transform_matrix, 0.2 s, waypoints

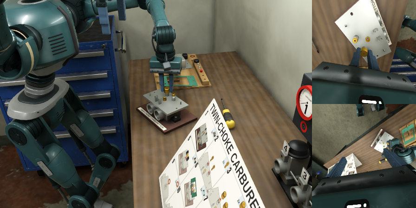R 390 -147 411, 0 0 -100, 0 100 0, 110. L 484 41 103, 0 2 -100, -100 -6 0, 21. Base. Camera 738 -925 674, -25 80 -54, 96 26 -5
right matrix: -1.000 -0.001 0.000 0.390 -0.001 1.000 0.000 -0.147 0.000 0.000 -1.000 0.411; gripper: 0.110
left matrix: 0.061 -0.998 0.000 0.484 -0.998 -0.061 0.016 0.041 -0.016 -0.001 -1.000 0.103; gripper: 0.021
base: 0.000 0.000 0.000

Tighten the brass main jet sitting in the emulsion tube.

right matrix: -1.000 -0.001 0.000 0.390 -0.001 1.000 0.000 -0.148 0.000 0.000 -1.000 0.411
left matrix: -0.409 -0.913 -0.001 0.484 -0.913 0.409 0.012 0.041 -0.011 0.006 -1.000 0.103; gripper: 0.016
